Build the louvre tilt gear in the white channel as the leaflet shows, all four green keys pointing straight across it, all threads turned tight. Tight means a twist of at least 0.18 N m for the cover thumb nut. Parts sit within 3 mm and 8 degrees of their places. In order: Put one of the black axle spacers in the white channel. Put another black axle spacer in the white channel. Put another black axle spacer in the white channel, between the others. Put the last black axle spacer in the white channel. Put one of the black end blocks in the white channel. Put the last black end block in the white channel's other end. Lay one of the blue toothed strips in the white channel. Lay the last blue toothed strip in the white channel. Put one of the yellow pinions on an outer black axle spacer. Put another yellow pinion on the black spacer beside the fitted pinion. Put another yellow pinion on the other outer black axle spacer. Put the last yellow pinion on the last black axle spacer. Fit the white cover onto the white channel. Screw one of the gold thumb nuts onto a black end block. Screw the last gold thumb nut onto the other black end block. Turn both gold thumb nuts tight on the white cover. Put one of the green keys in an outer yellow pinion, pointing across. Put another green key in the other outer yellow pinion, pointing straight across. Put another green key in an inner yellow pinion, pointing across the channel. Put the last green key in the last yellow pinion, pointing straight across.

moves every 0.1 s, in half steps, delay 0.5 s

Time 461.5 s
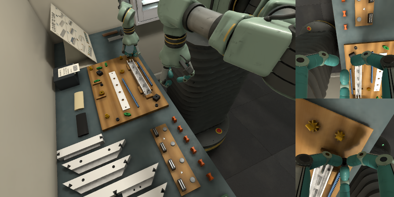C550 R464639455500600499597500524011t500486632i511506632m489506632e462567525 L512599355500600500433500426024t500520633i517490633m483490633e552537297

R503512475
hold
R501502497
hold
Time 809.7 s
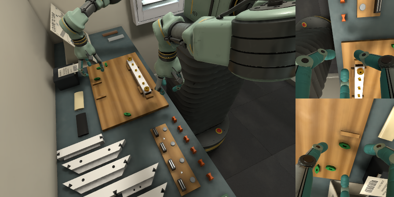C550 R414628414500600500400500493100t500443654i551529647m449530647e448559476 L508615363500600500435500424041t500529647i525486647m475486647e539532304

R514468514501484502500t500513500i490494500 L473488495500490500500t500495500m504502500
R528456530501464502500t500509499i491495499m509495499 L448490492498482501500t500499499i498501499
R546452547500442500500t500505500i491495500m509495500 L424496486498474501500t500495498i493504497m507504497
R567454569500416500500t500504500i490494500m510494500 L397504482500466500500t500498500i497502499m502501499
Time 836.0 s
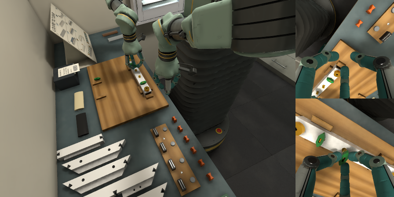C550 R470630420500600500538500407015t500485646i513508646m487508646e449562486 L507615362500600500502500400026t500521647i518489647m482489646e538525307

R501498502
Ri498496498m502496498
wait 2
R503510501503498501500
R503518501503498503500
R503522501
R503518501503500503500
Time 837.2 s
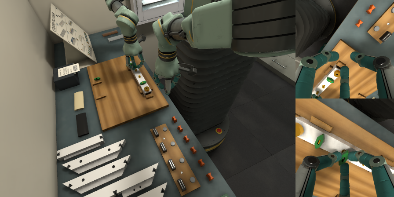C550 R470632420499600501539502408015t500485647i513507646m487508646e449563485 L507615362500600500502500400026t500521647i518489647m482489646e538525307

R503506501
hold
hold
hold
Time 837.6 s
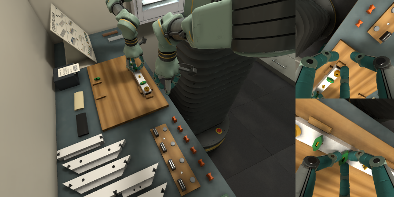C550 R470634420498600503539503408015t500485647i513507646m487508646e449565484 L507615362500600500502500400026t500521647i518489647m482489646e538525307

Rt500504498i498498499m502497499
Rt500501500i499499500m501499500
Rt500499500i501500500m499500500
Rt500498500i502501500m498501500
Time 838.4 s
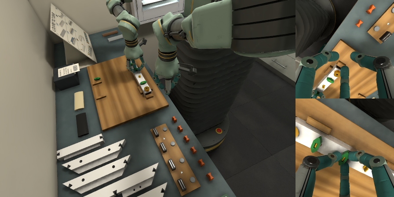C550 R470636420498600503538503408016t500484647i514508646m486508646e449566484 L507615362500600500502500400026t500521647i518489647m482489646e538525307

R501496502
R501484502t500499500i501501501
R496472501
R476466498500502500500
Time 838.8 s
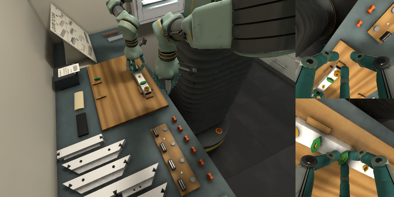C550 R470636420498600503538503408022t500481647i516509646m484509646e449566484 L507615362500600500502500400026t500521647i518489647m482489646e538525307

R451470495498504501500e499490515
R417478491497508499500
R393488489497510499500
R372496489497512499500
R360500487497512499500
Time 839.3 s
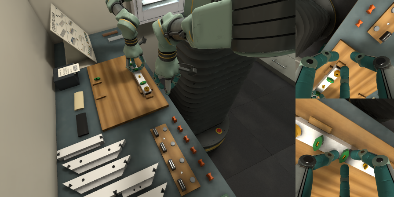C550 R469633420498600503538503408026t500479647i518511647m482510646e449565484 L507615362500600500502500400026t500521647i518489647m482489646e538525307

R356502486498512501500
R362504486498512501500
R374506488498510501500
R388510491498510501500
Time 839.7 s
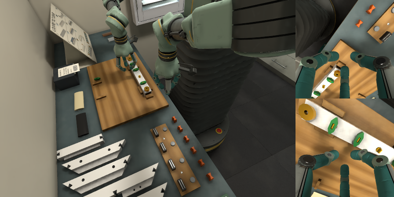C550 R459630418499600502535502406026t500479647i518511647m482510646e449563486 L507615362500600500502500400026t500521647i518489647m482489646e538525307

R407510492498508501500
R422512493498508501500
R444512493
R461512498
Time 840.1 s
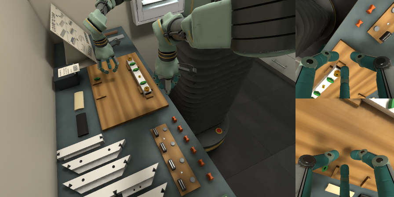C550 R434631416500600501528501404026t500479647i518511647m482510646e449564484 L507615362500600500502500400026t500521647i518489647m482489646e538525307

R480508499
hold
hold
hold
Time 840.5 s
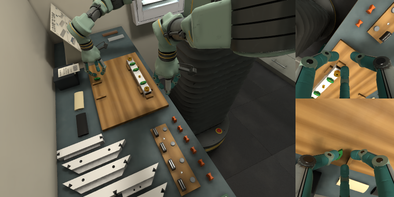C550 R418633414501600500524500403026t500479647i518511647m482510646e449567478 L507615362500600500502500400026t500521647i518489647m482489646e538525307

hold
R500508500t500503499i497498499m502499500
R500520500501502502500t500505498i494496497m505497498
R502528499t500501500i500499500m500500501
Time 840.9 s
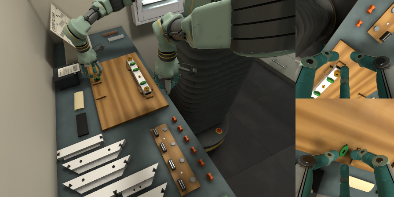C550 R414635414500600500523500403026t500479647i518511647m482510646e449568475 L507615362500600500502500400026t500521647i518489647m482489646e538525307

R503530501
R503526501500500500500m498501501
R503520501
R503512501i500501500
R503508501
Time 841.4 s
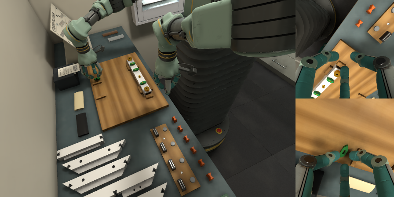C550 R414637413500600500523500403020t500482646i515508645m485509645e449569475 L507615362500600500502500400026t500521647i518489647m482489646e538525307

hold
hold
hold
hold
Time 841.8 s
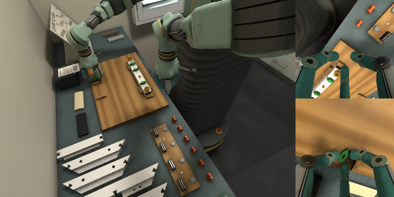C550 R414641413500600500522500403024t500480647i517509647m483510646e450572474 L507615362500600500502500400026t500521647i518489647m482489646e538525307

R503500503t500505500i496497500m504498500
R503502503
Rt500505500m504498500
Rt500503500m504498500
Rt500503498i497498498m503498498
R503496503t500505498i494496497m505496497
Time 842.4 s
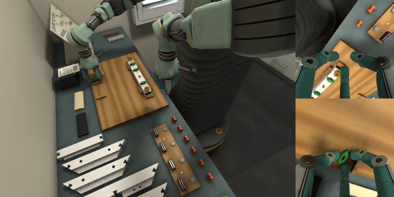C550 R414642413500600500522500403024t500480647i517510646m483510646e450573474 L507615362500600500502500400026t500521647i518489647m482489646e538525307

R505484502
R509468501t500504498
R529452498500498500500i495497498m504497498
R555444494500496500500 L503498501
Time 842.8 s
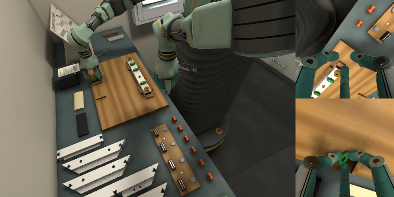C550 R414643413500600500522500403017t500484647i514508647m486508647e450573474 L507615362500600500502500400026t500521647i518489647m482489646e538525307

R588444490500492500500
R615450488500490500500
R638460486500490500500
R653468485500488500500
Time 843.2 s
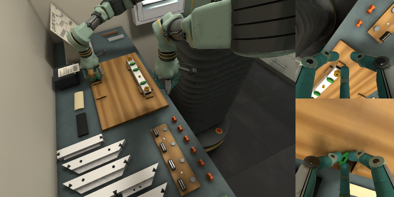C550 R415642414500600500522500403015t500485647i513508646m487508646e450572474 L507615362500600500502500400026t500521647i518489647m482489646e538525307

R659476484499488498500
R659482484501488497500
R646488485501488497500
R632492486501490497500e500496466
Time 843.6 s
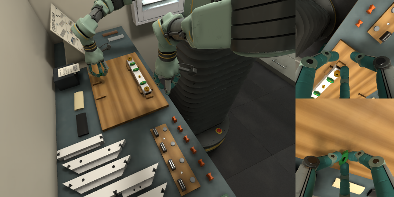C550 R426633412499600500526500403015t500485646i513508646m487508646e449567479 L507615362500600500502500400026t500521647i518489647m482489646e538525307

R612498490499492498500
R593502490499492498500
R568506493
R550508496i496496498
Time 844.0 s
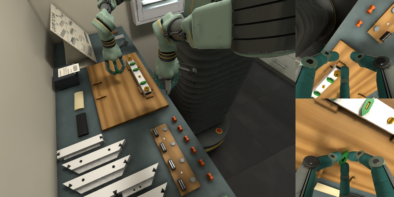C550 R447629410499600500531500405015t500485646i513508646m487508646e448563480 L507615362500600500502500400026t500521647i518489647m482489646e538525307

R530506499500498500500
hold
hold
hold
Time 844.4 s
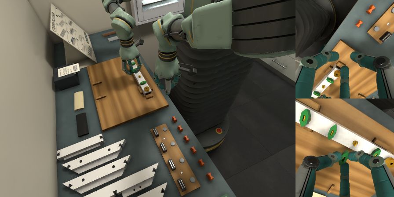C550 R469629407500600500536500407015t500485646i513508646m487508646e449562474 L507615362500600500502500400026t500521647i518489647m482489646e538525307

hold
R501508502502504499500
R501518502502506499500
R501520502
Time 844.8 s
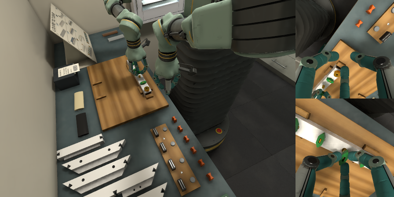C550 R475630407500600500538500408015t500485646i513507646m487508646e449562471 L507615362500600500502500400026t500521647i518489647m482489646e538525307

R503518501
R501512502
R501510502
R501510502
R501508502
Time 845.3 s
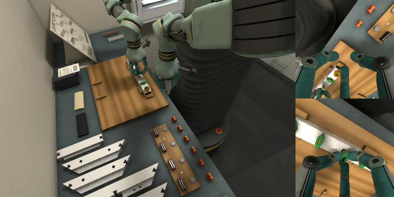C550 R475631407500600500537500407015t500485646i513507646m487508646e449563471 L507615362500600500502500400026t500521647i518489647m482489646e538525307

R503506501
hold
hold
hold
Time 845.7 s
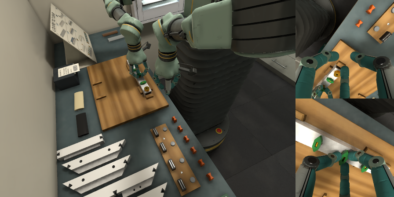C550 R475634407500600501536501407015t500485646i513507646m487508646e449565471 L507615362500600500502500400026t500521647i518489647m482489646e538525307

hold
R501490502
R501484502
R501478502
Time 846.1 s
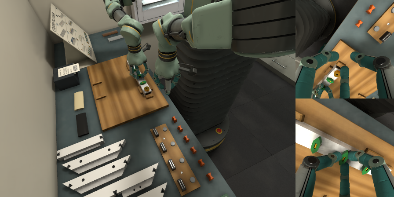C550 R475635407500600501536501407015t500485646i513507646m487508646e449566471 L507615362500600500502500400026t500521647i518489647m482489646e538525307

R501478502
R503482501
hold
hold
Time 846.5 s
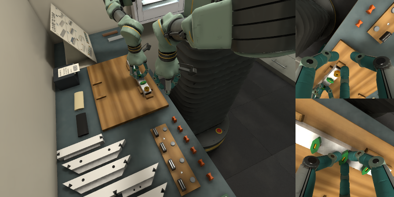C550 R475635407500600501536501407015t500485646i513507646m487508646e449566471 L507615362500600500502500400026t500521647i518489647m482489646e538525307

hold
R501498502
hold
hold
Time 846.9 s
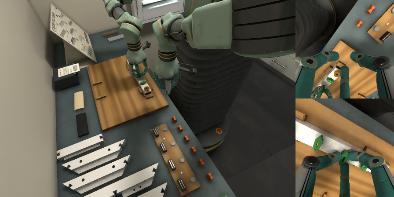C550 R475632407500600501536501407015t500485646i513507646m487508646e449564471 L507615362500600500502500400026t500521647i518489647m482489646e538525307

R501500502500502500500
R501504502
R501506502
R501508502
R501508502m503496498
R501510502
R501510502
R503508501
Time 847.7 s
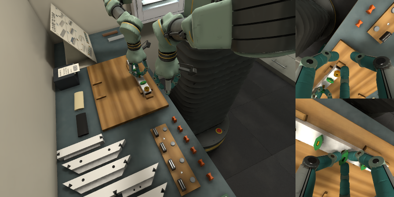C550 R475632407500600501535501406015t500485646i513507646m487508646e449564471 L507615362500600500502500400026t500521647i518489647m482489646e538525307

R503506501
hold
hold
hold
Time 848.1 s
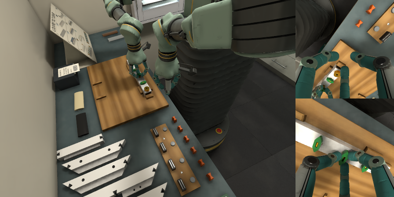C550 R475634407500600501535501406015t500484647i513507646m486507646e449565471 L507615362500600500502500400026t500521647i518489647m482489646e538525307

Ri497496498m504497498
hold
R501496502
R501490502
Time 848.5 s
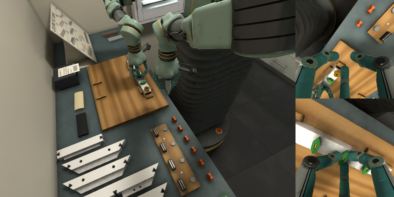C550 R475635407500600501535501406015t500484647i513507646m486507646e449566471 L507615362500600500502500400026t500521647i518489647m482489646e538525307

R501484502
R501478502
R501478502
R503482501
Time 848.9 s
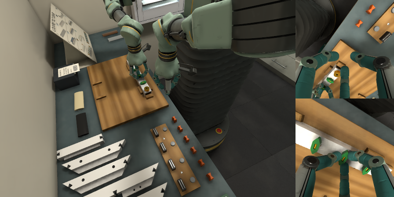C550 R475636407500600501535501406015t500484647i513507646m486507646e449566471 L507615362500600500502500400026t500521647i518489647m482489646e538525307

hold
R503494501
hold
hold
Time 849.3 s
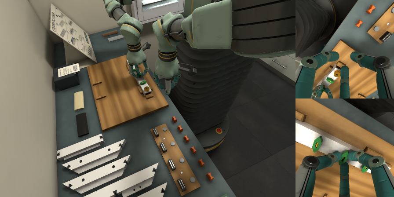C550 R475634407500600501535501406015t500484647i513507646m486507646e449565471 L507615362500600500502500400026t500521647i518489647m482489646e538525307

R501500502
R501502502499498503500
R501506502e503520501
R503508501e503522501
R503510501e502516499
R501510502e502512499
